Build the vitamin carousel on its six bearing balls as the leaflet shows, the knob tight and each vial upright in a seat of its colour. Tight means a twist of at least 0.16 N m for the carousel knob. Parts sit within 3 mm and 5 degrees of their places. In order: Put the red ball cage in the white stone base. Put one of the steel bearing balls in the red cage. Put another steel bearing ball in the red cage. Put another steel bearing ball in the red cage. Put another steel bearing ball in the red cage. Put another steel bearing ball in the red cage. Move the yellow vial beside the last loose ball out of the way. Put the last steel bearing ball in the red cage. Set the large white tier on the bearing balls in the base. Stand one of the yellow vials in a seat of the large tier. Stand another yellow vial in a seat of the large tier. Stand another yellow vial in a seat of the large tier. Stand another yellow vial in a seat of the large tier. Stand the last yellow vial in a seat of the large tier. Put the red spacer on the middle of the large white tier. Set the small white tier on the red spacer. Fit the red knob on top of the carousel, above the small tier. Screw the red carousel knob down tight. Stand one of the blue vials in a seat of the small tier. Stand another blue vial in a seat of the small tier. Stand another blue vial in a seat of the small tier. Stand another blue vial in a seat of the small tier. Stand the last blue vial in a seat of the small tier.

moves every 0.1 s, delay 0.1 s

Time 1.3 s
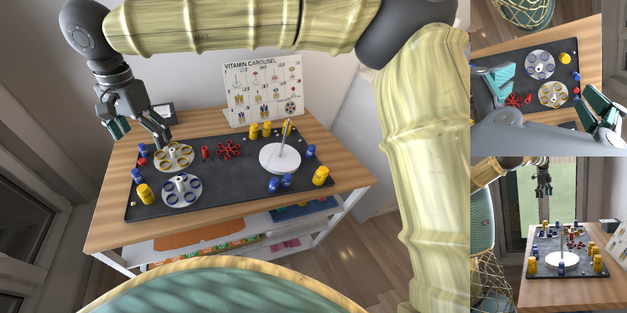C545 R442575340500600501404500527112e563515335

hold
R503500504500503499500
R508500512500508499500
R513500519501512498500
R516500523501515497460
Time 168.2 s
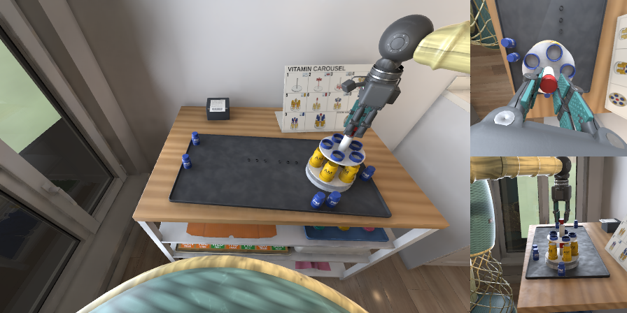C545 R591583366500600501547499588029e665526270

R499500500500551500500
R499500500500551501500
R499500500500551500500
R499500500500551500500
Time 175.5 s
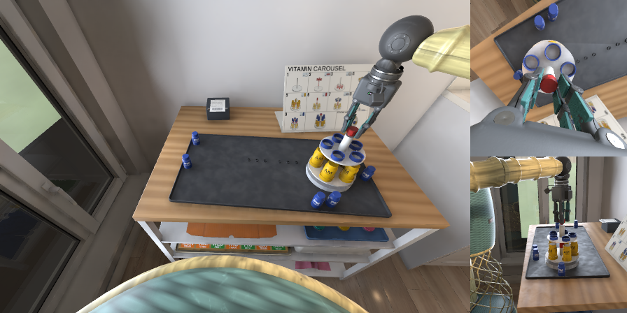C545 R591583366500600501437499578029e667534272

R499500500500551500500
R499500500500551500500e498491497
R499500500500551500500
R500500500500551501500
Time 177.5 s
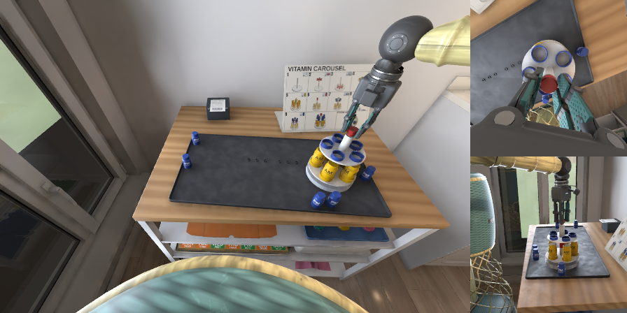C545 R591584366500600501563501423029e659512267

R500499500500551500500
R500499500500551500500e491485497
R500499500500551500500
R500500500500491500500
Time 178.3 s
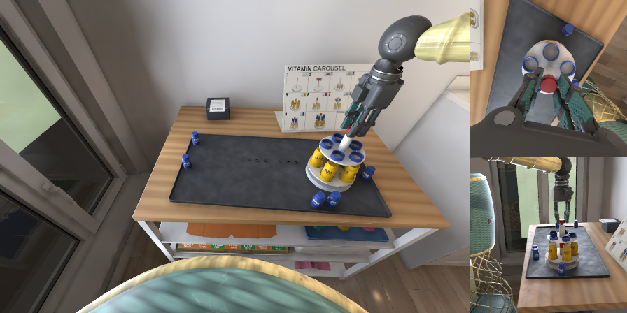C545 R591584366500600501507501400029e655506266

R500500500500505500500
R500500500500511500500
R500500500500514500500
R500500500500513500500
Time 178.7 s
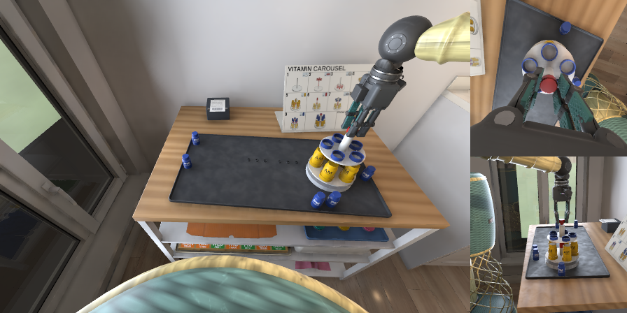C545 R591584366500600501495501400029e655504266

R500500500500508500500
R500500500500504500500
hold
hold
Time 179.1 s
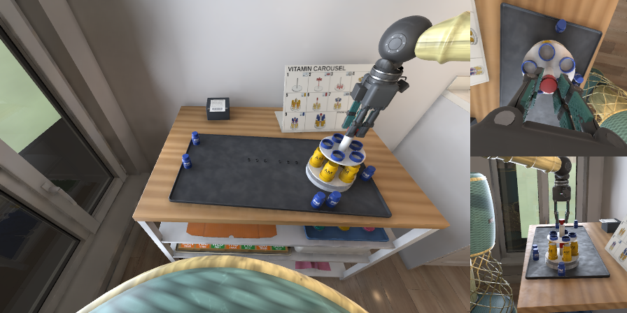C545 R591584366500600501488501401029e654503265

R500500500500501500513
hold
hold
hold
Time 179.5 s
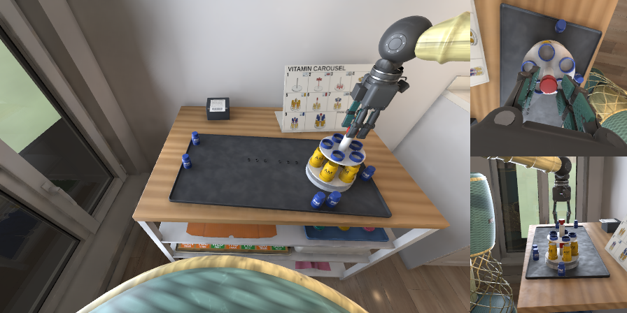C545 R591584366500600501487501401042e654503265

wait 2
R504489499500498500500
R511480498500497500500
R526485495500493500500
R540496493500489500496
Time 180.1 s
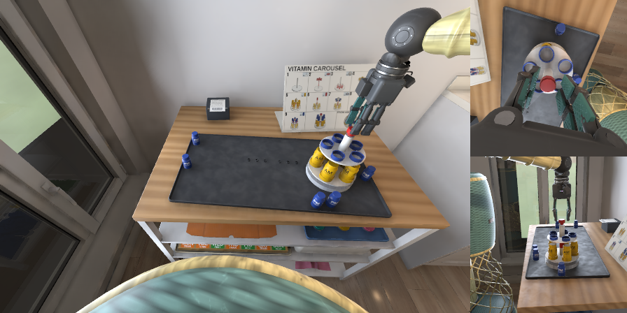C545 R595578365500600501491501400042e657504261

R547505492500488500500
R544512492500487500500
R533524494500486499500
R523536497500485499500e516525495
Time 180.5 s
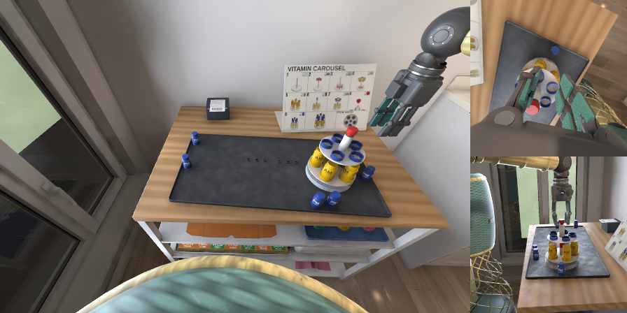C545 R612581362499600501507501400038e663511253

R515544498500486499500e513525501
R511547498500487500500
R508547499500487500500
R506544499500488499500
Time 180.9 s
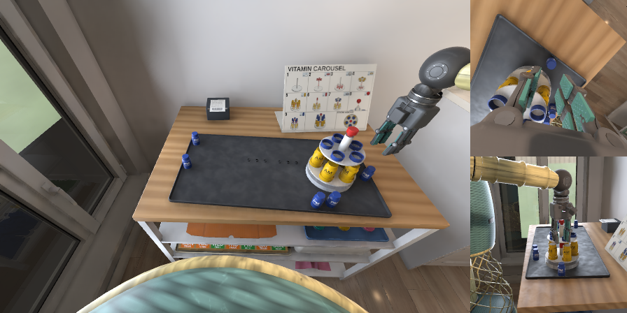C545 R620599361500600501529501404038e669521253

R505536499501491499500
R504525499501494500500
R501512499500496500500
R499503500
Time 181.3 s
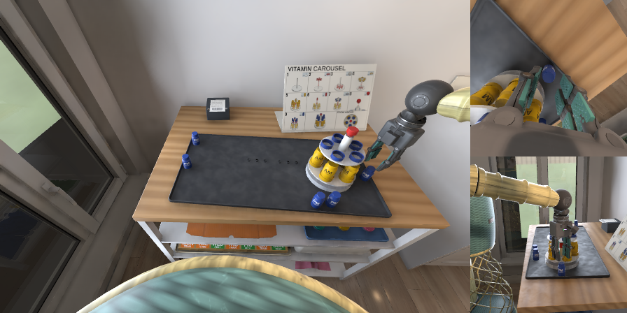C545 R623616361500600501543501410038e672528255

hold
hold
hold
R499508501
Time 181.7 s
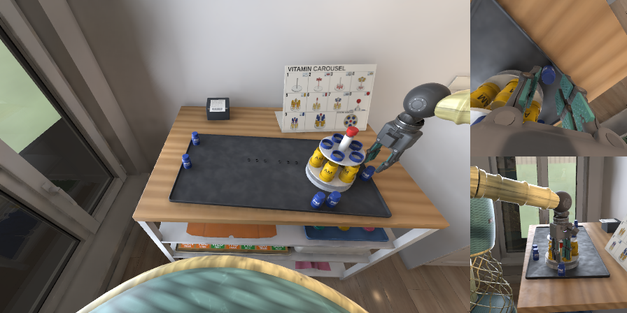C545 R623616361500600501544501410038e672528255

R499516501
R499517501
R500513501
R500507500
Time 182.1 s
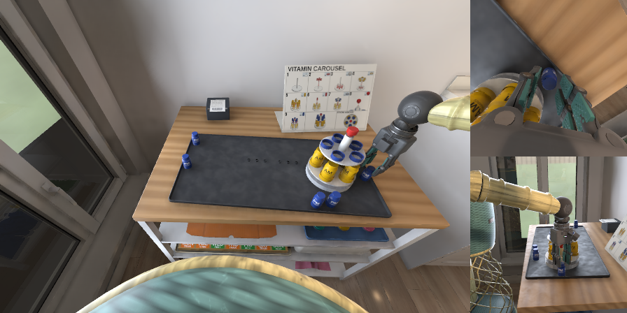C545 R623623361500600501544500410038e672530257

hold
R499500500
R499500500500500500476
hold
hold
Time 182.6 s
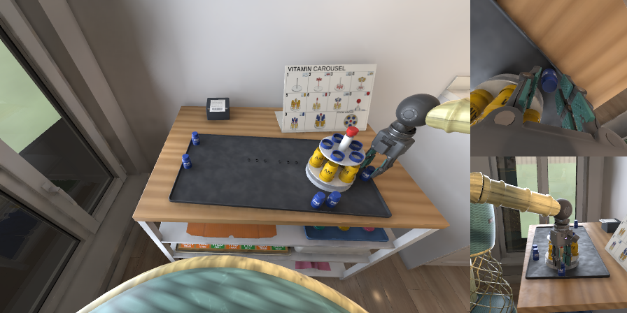C545 R623624361500600501544501410038e672530257

hold
hold
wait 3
R499486500e500498496
R498471500e499493493
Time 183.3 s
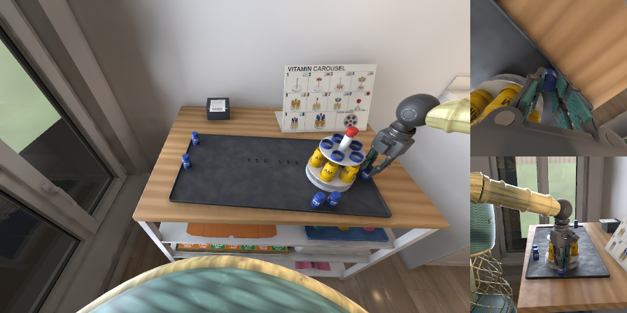C545 R623624361500600501544501410023e672530257

R496459501e497487493
R494454502e495484495
R494453502e494483496
R493453503e493483497
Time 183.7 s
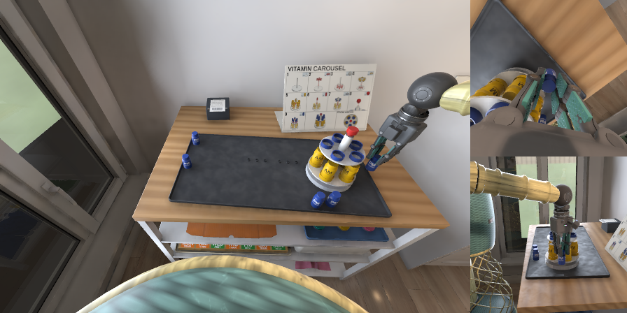C545 R621605362500600501544501410023e670523254

R490454504e491482500
R485457506e489480504
R474470511e486481514
R466485514500501500500e484484522
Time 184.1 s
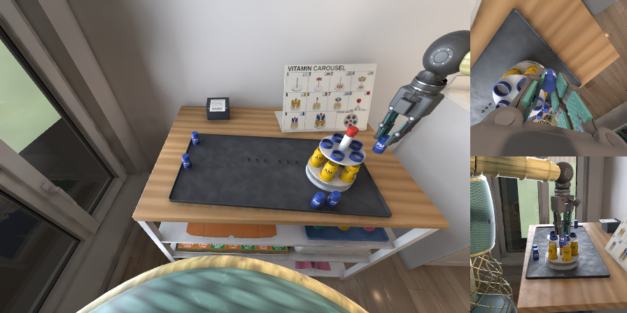C545 R617587363500600501544501410023e667517254

R469495514e486489521
R477498510
R489500504
R497500501
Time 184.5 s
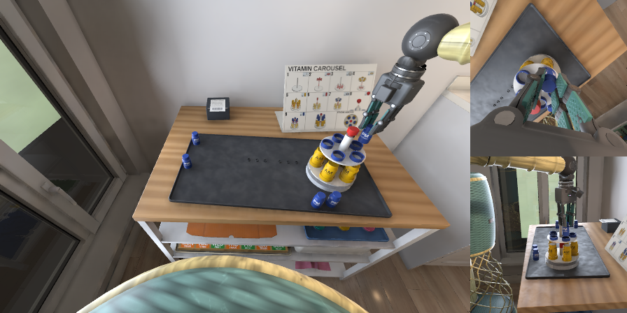C545 R604583369500600501543500410023e660511263

hold
hold
R499500500
hold
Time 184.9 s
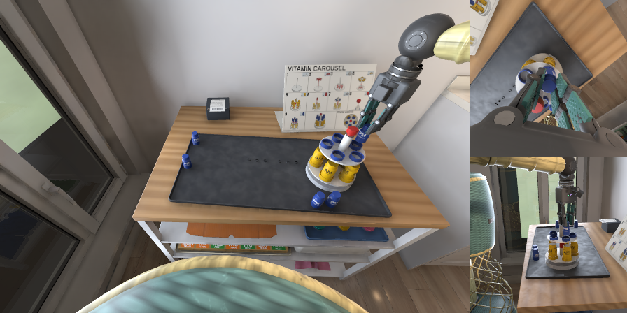C545 R604583369500600501543501410023e660511263

hold
hold
R497505500500499500500
R496510499
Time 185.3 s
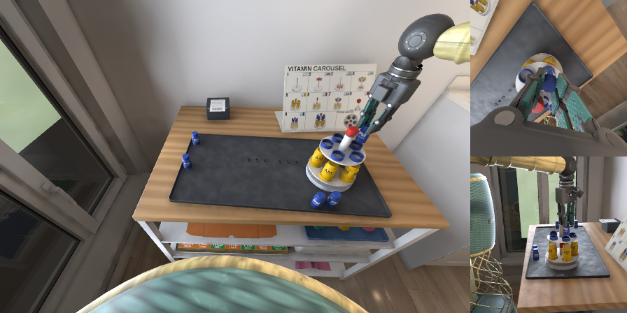C545 R604583369500600501543501410023e660511263

R497511500
R499509500
R499508500
R500508500
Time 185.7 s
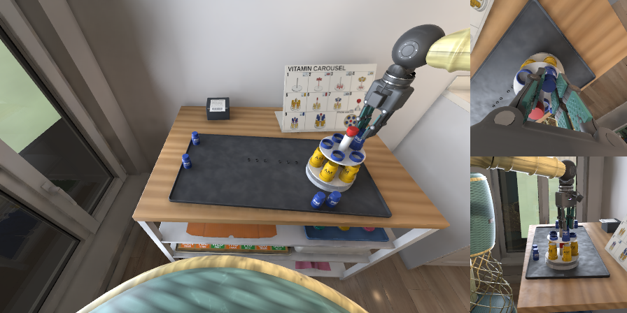C545 R603588369500600501544501410023e661512264

R500505500
hold
hold
R499499500500500500510
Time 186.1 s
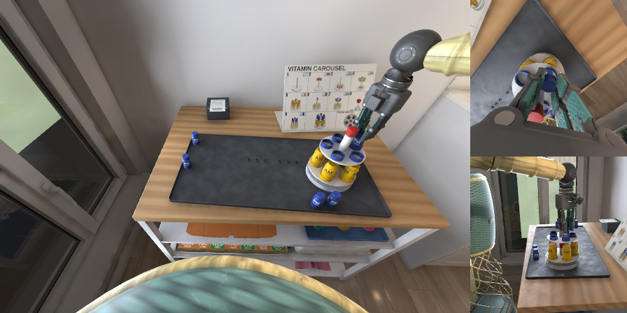C545 R603590369500600501544501410023e661513265

hold
hold
hold
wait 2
R505488497
